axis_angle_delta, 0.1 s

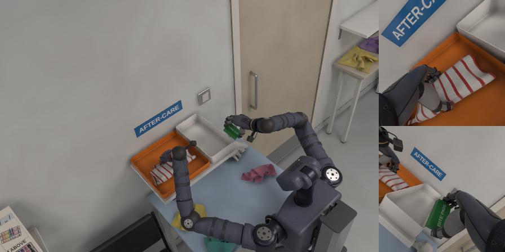R 522 -41 457, 46 10 -88, 87 18 47, 74, tips 15 3 125, 21 91 126, 4 93 126, -12 92 122, -27 89 109. L 643 272 356, 2 0 -100, -100 0 -2, 72, tips 15 -4 125, 21 -91 126, 4 -91 125, -13 -92 122, -28 -91 108. Base. Camera -385 778 1763, 60 -37 -71, -63 -77 -13

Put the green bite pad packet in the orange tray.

right position: 0.0 0.0 0.0; gripper: 5.9; thumb: 0.1 2.7 -0.2; index: -0.1 -1.7 0.0; middle: 0.0 -0.6 0.0; ring: 0.1 -0.5 0.0; little: 0.0 0.1 -0.1
left position: 0.0 0.0 0.0; gripper: 8.4; thumb: -0.1 0.7 -0.1; index: 0.0 -0.5 0.0; middle: 0.0 -0.5 0.0; ring: 0.0 -0.5 0.0; little: 0.1 -0.3 -0.1
base: 0.0 0.0 0.0
